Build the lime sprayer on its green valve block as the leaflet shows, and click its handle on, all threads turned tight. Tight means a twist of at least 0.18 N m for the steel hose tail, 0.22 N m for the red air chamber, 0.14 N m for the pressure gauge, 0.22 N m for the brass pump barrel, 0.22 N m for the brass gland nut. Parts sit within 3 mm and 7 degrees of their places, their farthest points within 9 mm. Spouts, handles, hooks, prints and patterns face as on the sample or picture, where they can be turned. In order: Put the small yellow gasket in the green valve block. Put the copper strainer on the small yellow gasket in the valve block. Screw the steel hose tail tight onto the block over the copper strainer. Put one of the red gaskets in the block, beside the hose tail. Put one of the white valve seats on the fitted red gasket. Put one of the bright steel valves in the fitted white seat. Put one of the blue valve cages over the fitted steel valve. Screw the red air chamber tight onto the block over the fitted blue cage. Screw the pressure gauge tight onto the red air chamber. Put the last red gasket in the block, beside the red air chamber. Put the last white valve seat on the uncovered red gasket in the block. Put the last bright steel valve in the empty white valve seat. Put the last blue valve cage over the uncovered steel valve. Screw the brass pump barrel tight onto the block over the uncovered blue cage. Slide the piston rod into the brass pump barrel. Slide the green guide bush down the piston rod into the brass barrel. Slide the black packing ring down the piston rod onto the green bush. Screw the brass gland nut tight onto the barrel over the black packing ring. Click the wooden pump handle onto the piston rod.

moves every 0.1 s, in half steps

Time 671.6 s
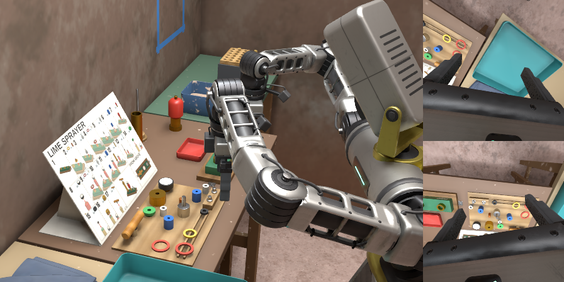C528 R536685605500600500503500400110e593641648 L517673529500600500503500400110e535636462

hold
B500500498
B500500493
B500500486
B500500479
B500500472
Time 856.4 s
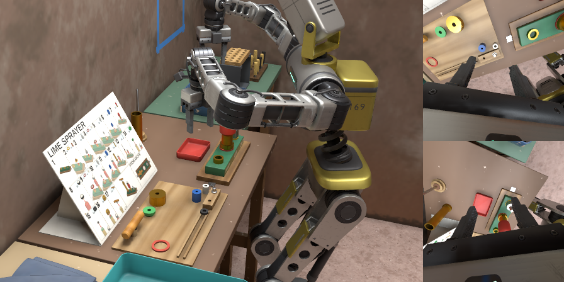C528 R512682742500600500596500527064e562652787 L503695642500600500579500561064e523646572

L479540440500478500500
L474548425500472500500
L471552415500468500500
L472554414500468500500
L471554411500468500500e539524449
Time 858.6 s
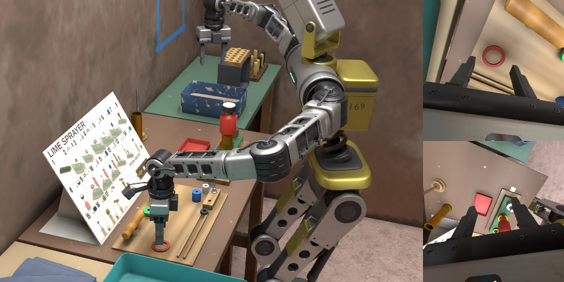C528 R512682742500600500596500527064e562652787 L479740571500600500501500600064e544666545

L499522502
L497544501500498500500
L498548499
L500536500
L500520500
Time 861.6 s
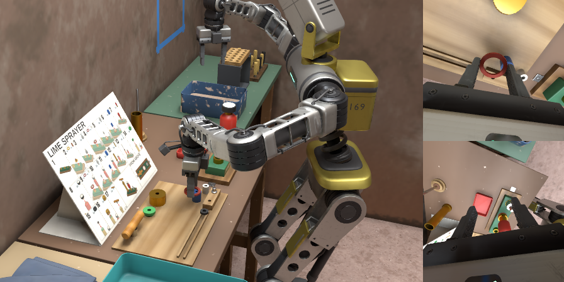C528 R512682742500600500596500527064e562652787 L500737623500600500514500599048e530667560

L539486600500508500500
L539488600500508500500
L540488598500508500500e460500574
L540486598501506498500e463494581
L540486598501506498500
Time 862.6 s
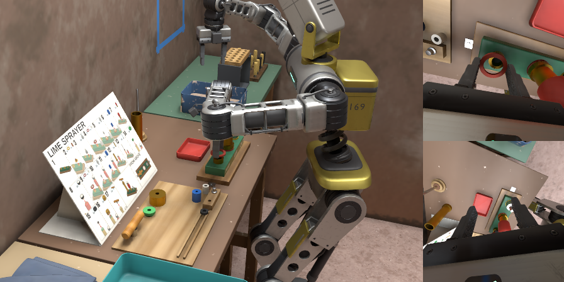C528 R512682742500600500596500527064e562652787 L519731670500600500526500597048e514668598

hold
L500500500
hold
L500502500
L500510500
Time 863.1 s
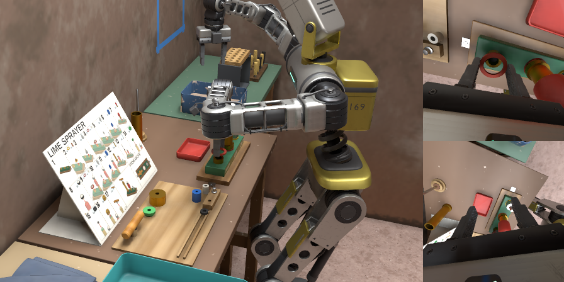C528 R512682742500600500596500527064e562652787 L519731671500600500526500596048e514668599

L500520500
L500528500
L500530500
L500530500
L499528502
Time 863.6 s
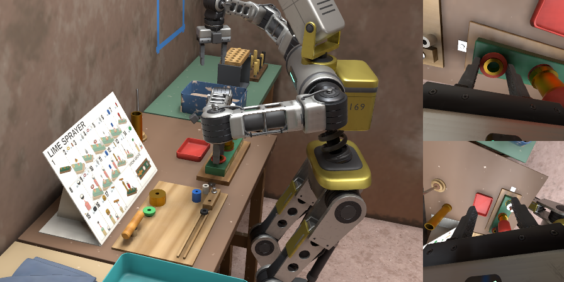C528 R512682742500600500596500527064e562652787 L519738671500600500526500596048e515671600

L500518500
hold
hold
L500500500500500500510
hold
hold
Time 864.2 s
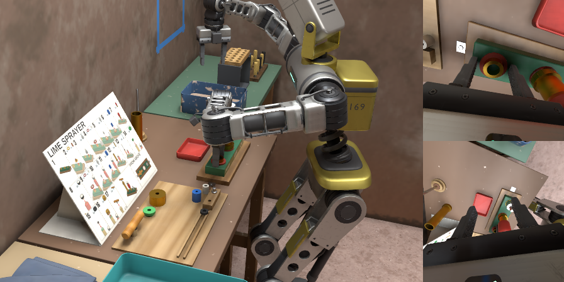C528 R512682742500600500596500527064e562652787 L519740671500600500526500596058e515673600

hold
L500490500
L500470500
L496458491500502500477
L492460476500504500500
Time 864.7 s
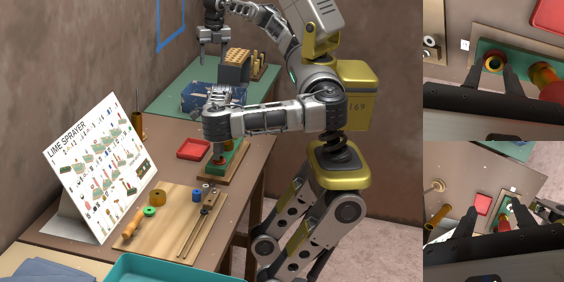C528 R512682742500600500596500527064e562652787 L518733670500600500527500596035e515670599

L484474450500506500500
L475494420500510500500
L469510400500512500500e523492403
L467520394500512500500e530492403
L473522407500510500500
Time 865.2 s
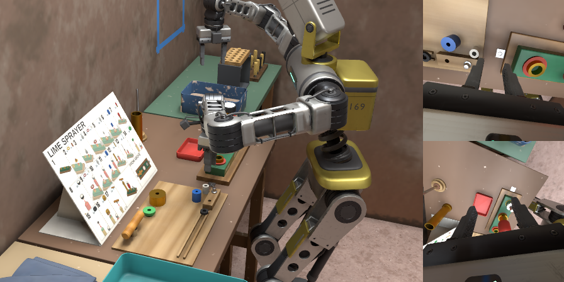C528 R512682742500600500596500527064e562652787 L511734647499600500536500593035e519667578

L480518431498508499500
L486512458
hold
L498502496500500500500
L500500500
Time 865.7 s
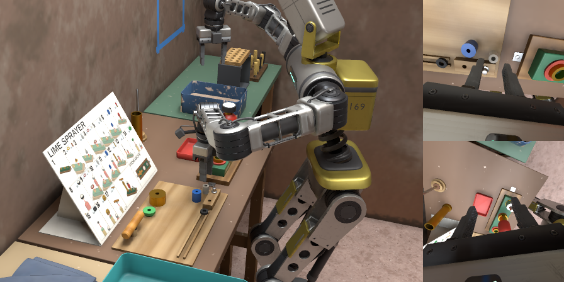C528 R512682742500600500596500527064e562652787 L509736639500600500539500592035e523667570

hold
L500512500
L500534500
L500546500
L502542501
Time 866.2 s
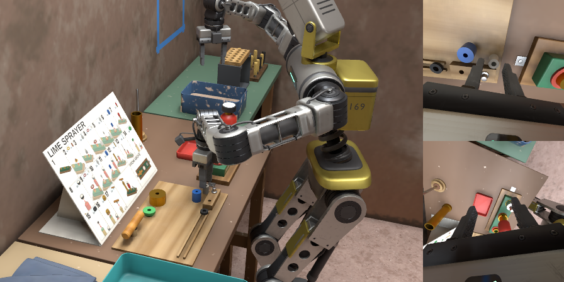C528 R512682742500600500596500527064e562652787 L509743639500600500539500592035e523670571

L502528501
hold
L500502500
L500500500500500500480
hold
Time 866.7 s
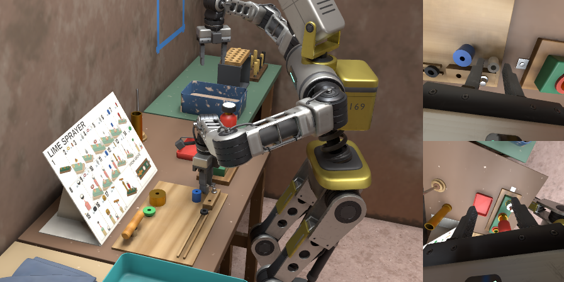C528 R512682742500600500596500527064e562652787 L509745639500600500538500592021e523672571

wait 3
L500500500500500500494
hold
hold
L500494500
L499484502
L500464507
L505448518
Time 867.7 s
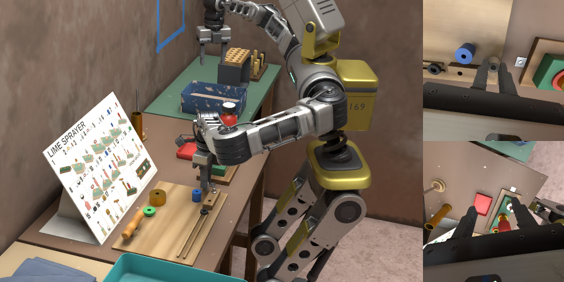C528 R512682742500600500596500527064e562652787 L509743640500600500538500592019e523670571

L514448542
L522458566
L526466583
L527470588e472488579
L527474585e477486582
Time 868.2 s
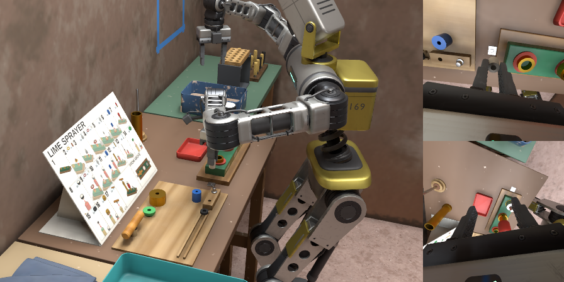C528 R512682742500600500596500527064e562652787 L514731655500600500539500592019e517666586

L524476579
L518482558
L513488539
L506494520
hold
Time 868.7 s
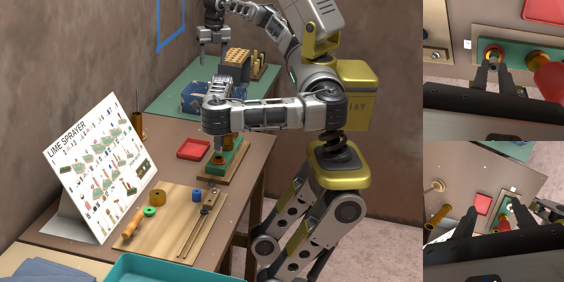C528 R512682742500600500596500527064e562652787 L519726671500600500539500592019e514665599

hold
hold
hold
L500510500
L501520498
L500528500
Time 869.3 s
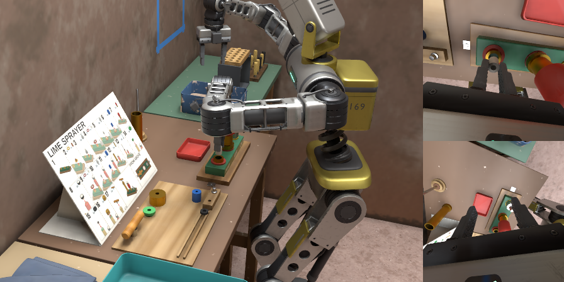C528 R512682742500600500596500527064e562652787 L519729671500600500539500592019e514666599

L500530500
L502530501
L500528500
L500518500
hold
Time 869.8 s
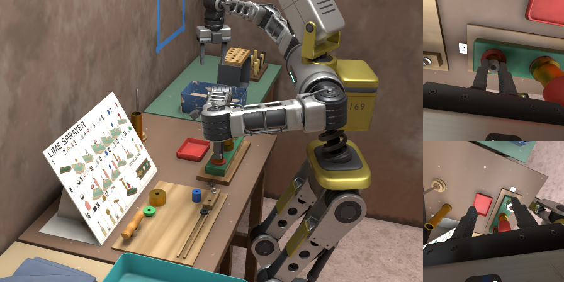C528 R512682742500600500596500527064e562652787 L519735671500600500538500592019e515670599

hold
L500500500500500500510
L500500500500500500509
hold
hold
L500498500
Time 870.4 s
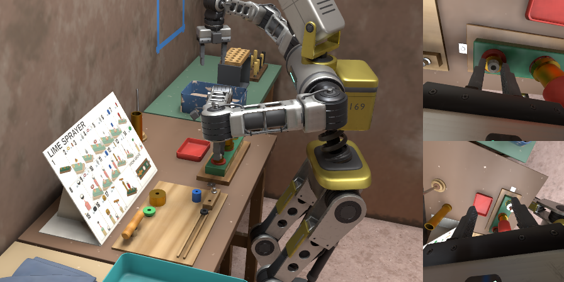C528 R512682742500600500596500527064e562652787 L519736671500600500539500592028e515670599

L500486500
L499472497500500500495
L499466487
L497470475
L494486449
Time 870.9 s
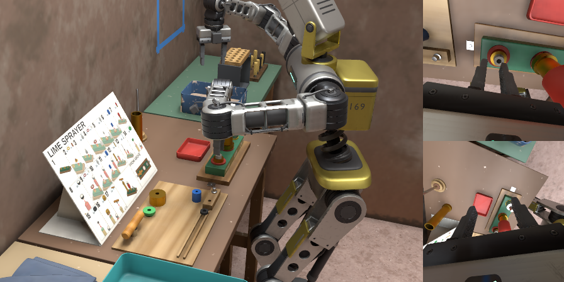C528 R512682742500600500596500527064e562652787 L518729667500600500539500592023e514667596

L493506425
L493516406
L493518399e531496402
L492518400e537494407
L491516409e539496419
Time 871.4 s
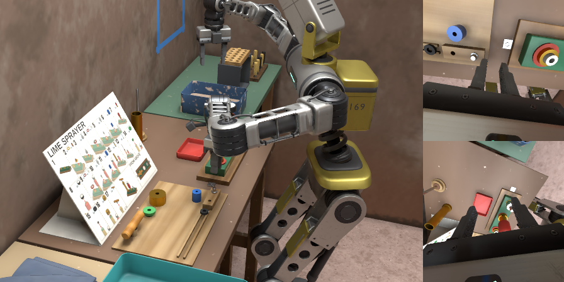C528 R512682742500600500596500527064e562652787 L516732645500600500539500592023e521666573

L493514429
L495508452
L498504477
L500502493
hold
hold
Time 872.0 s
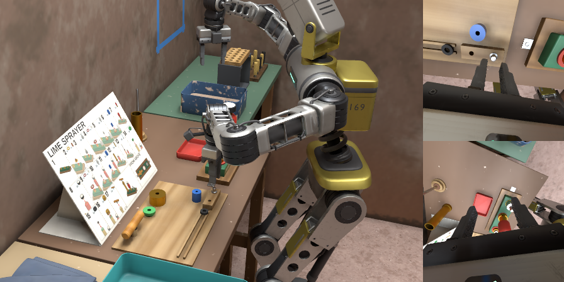C528 R512682742500600500596500527064e562653787 L515734633500600500539500592023e527666563

L500522500
L500542500
L499548502
L499538502
L500520500
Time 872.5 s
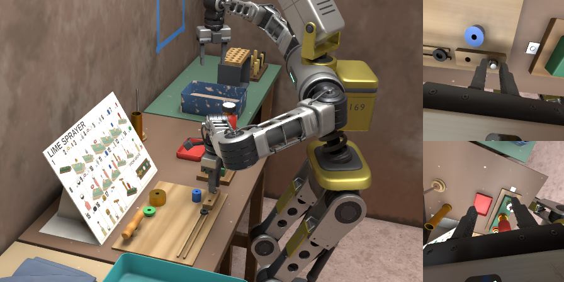C528 R512682742500600500596500527064e562653787 L515743634500600500539500592023e527671564

hold
hold
L500500500500500500485
hold
hold
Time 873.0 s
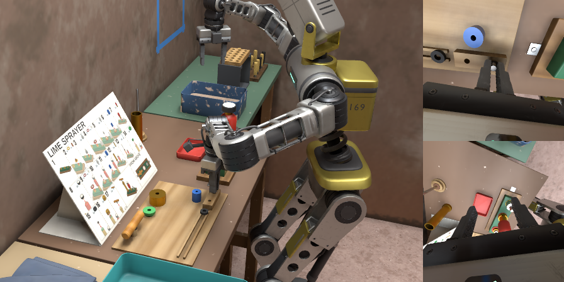C528 R512682742500600500596500527064e562653787 L515744633500600500539500592011e527671564

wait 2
L500500500500500500497
L500500500500500500497
L500500500500500500497
L500500500500500500497
L500496500500500500497
L500476500500500500497
L501454503500500500497
L500446514500500500497
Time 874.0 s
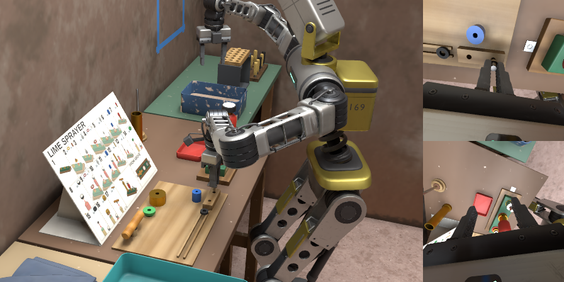C528 R512682742500600500596500527064e562653787 L515737634500600500539500592011e527669564

L502450530500500500497
L506460558500500500497
L507470582500500500497
L509474595500500500497e458486589
L509472598500500500497
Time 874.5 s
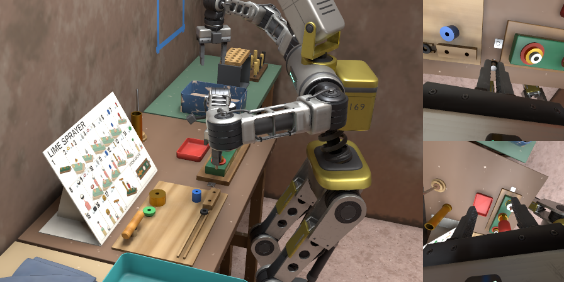C528 R512682742500600500596500527064e562652787 L517728653500600500539500592011e519665578

L509472595500500500497
L508476588500500500497
L507480568502500501497
L505486545502500501497
L502494520500500500497
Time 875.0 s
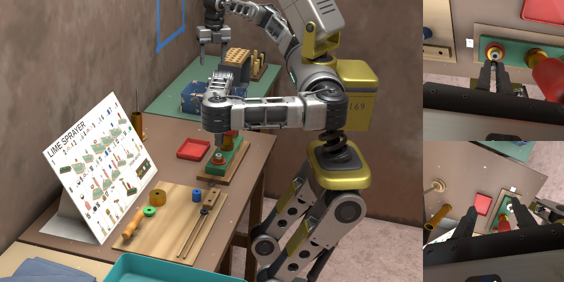C528 R512682742500600500596500527064e562652787 L519723670500600500539500592011e514663598

L500498507500500500497
L500500500502500501497
hold
hold
L500512500498500499497
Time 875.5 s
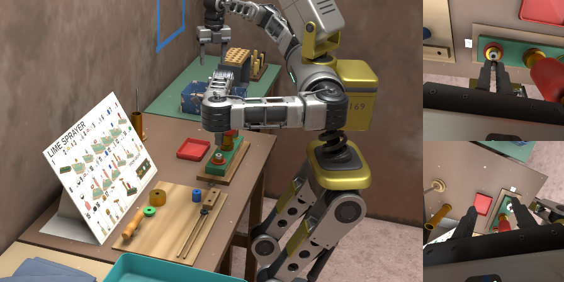C528 R512682742500600500596500527064e562652787 L519723671499600500539500592011e514663599

L500522500498500499497
L500528500500500500497
L498528499500500500497
L498530499500500500497
L500528500500500500497
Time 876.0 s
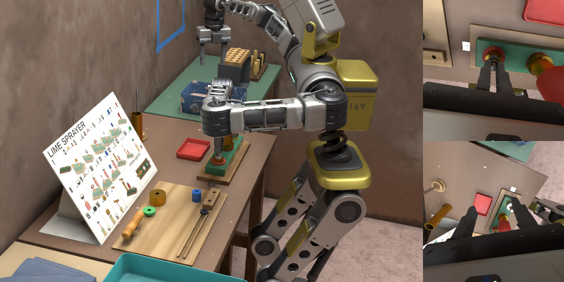C528 R512682742500600500596500527064e562652787 L519730671500600500539500592011e514666599

L502518501500500500497
L500506500500500500497
hold
L500500500500500500504
L500500500500500500510
L500500500500500500509
hold
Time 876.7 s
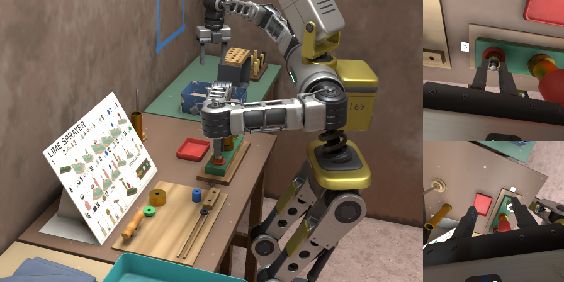C528 R512682742500600500596500527064e562652787 L519732671500600500539500592021e514668599

hold
L500498500
L500484500
L498470499500500500522
L495464490
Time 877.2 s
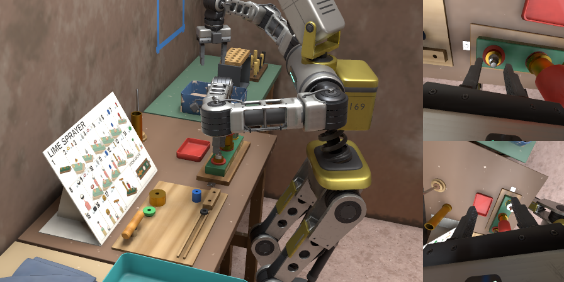C528 R512682742500600500596500527064e562652787 L519729671500600500538500592040e514666599

L492468476
L480484452
L473504431
L468520416e519502417
L467530410e524502416
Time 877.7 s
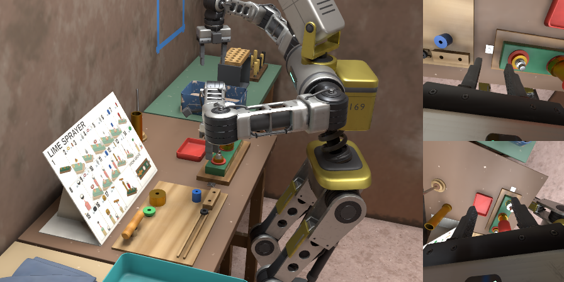C528 R512682742500600500596500527064e562652787 L512727654500600500538500592042e516664585

L465532409
L465532409
L466532415
L469528421
L475522439
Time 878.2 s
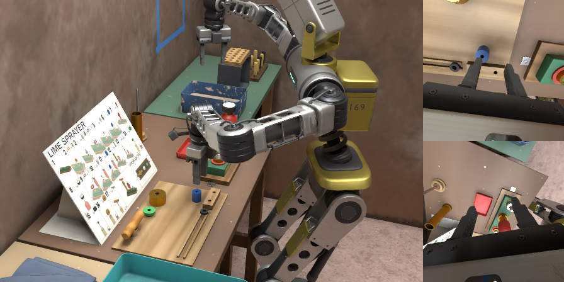C528 R512682742500600500596500527064e562653787 L503735632500600500538500592042e525666566

L483516459
L493508481
L497502493
hold
hold
L500520500
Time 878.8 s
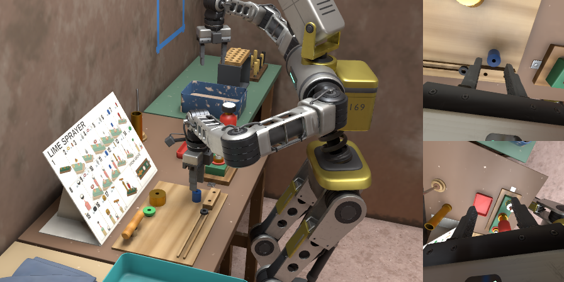C528 R512682742500600500596500527064e562653787 L502737628500600500539500592042e527667563

L502540501
L502546501
L499538502
L500524500
hold
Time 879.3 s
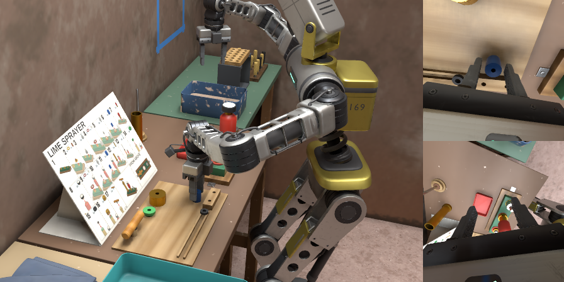C528 R512682742500600500596500527064e562653787 L502746628500600500539500592042e527672564

hold
L500498500502500501481
hold
hold
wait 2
L500500500498500499493
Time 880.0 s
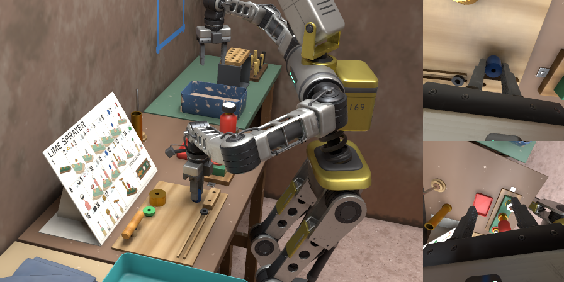C528 R512682742500600500596500527064e562653787 L502746628500600500539500592027e528672563

L500500500498500499504
hold
hold
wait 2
L500494500
L501484503
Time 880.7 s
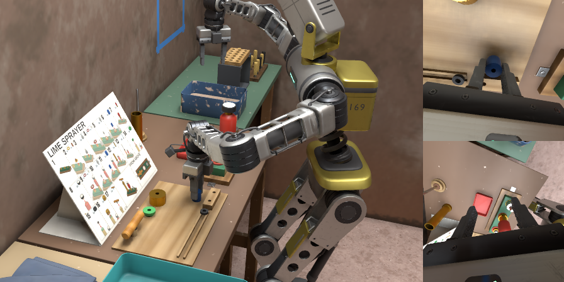C528 R512682742500600500596500527064e562653787 L502746628500600500539500592027e527672564

L504468512e493476503
L510454525e489474510
L520452551e479482529
L528456572e470486547
L532456584
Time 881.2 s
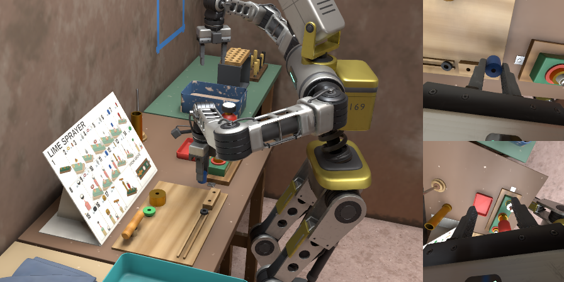C528 R512682742500600500596500527064e562652787 L507734640500600500539500592027e523667570

L533454587
L536456586
L536456586
L532462584
L531468579
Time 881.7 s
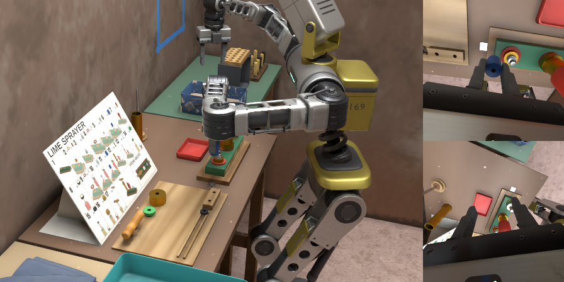C528 R512682742500600500596500527064e562652787 L515724661500600499539501592027e515663589

L523480562
L517490541
L508496521
hold
L500500500502500501500
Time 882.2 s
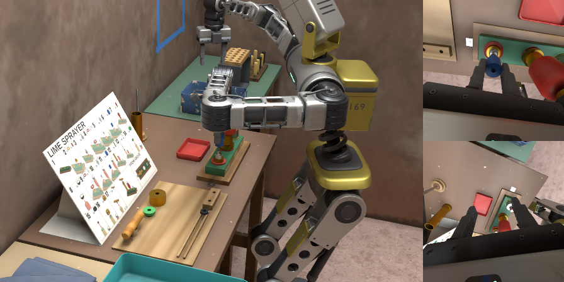C528 R512682742500600500596500527064e562652787 L519721671500600500539500592027e514662599

hold
hold
L500510500e500500500
L500522500e500504500
L500538500
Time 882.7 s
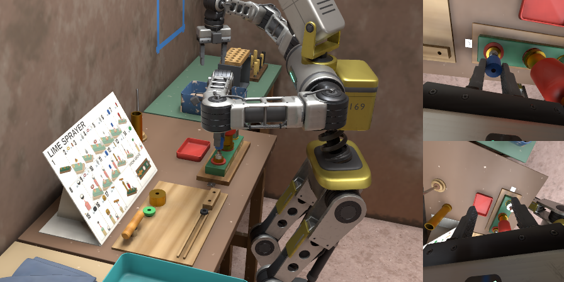C528 R512682742500600500596500527064e562652787 L519724671500600500539500592027e514663599

L500546500
L500542500
L500532500
L500518500
hold
